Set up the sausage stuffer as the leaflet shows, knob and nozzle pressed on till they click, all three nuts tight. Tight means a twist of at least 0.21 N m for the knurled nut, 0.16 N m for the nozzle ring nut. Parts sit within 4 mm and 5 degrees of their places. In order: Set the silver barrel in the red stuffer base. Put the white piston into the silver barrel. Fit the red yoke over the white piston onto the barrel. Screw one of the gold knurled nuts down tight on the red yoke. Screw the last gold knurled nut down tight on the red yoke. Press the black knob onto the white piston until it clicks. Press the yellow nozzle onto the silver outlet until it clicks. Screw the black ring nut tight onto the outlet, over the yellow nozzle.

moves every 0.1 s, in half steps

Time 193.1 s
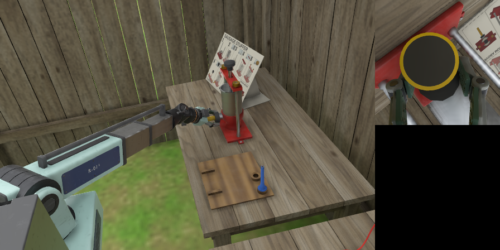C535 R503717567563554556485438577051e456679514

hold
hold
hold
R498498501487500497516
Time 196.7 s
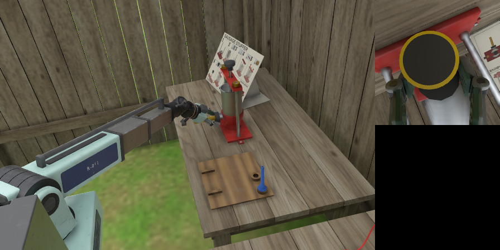C535 R504717566565561545483454587052e455676519

hold
hold
R500498503507500502500
hold
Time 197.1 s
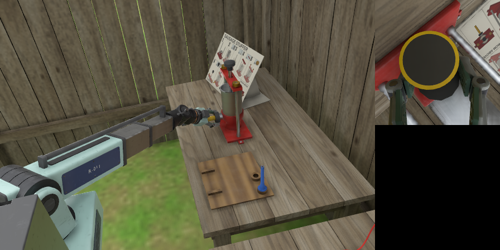C535 R504717567563553557485436575052e456679513

hold
R498498501489500499516
R498500501473500496500
R500500500444500491500
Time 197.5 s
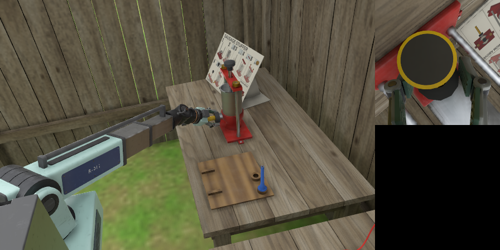C535 R503716567563555555485439578061e456678514

R501504494418500484500
R501504492398500482500
R501502492388500479500
R500500490386500479500
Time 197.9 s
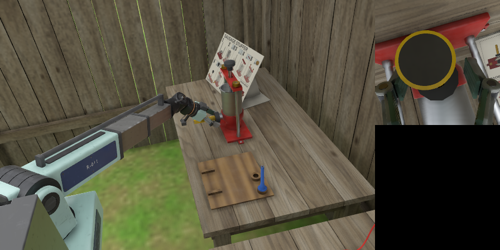C535 R504717566569568527481482596068e454673529

R500500490386502479500
R500496490386502479500
R501496492384502478500
R501494492384502478500
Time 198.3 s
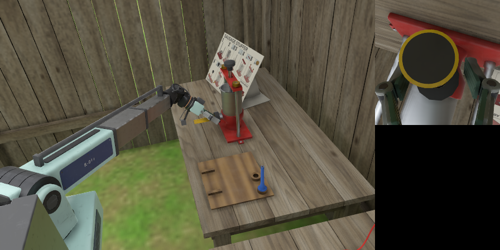C535 R504717565576563486482541589068e451675550

R501494492384502478500
R501492494384502478500
R501492494384502478500
R500492497384502478500
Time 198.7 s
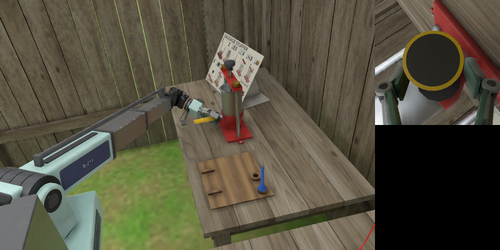C535 R504716563582535455490587549068e450689566

R499492498393502479460
R497494500432502486460
R497498500479502496460
R498500501533500506500
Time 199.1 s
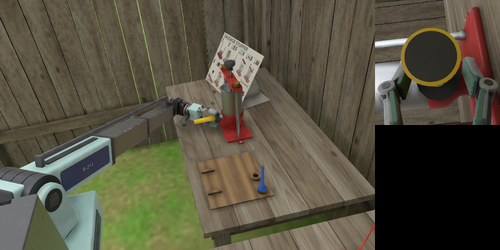C535 R504715563584506445498600508055e449703572

R500506500574500515460
R501506502599500518490
R500506503610500522490
R499506506614500521490
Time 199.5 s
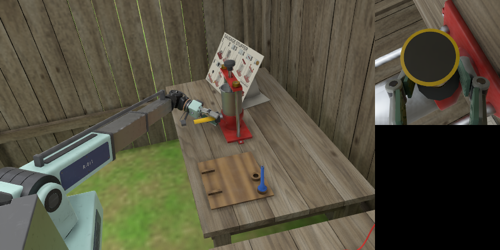C535 R504716564582534454490587548052e449690567

R499506506616500522500
R499504508616500522500
R499504508616500522500
R499502508616500522500
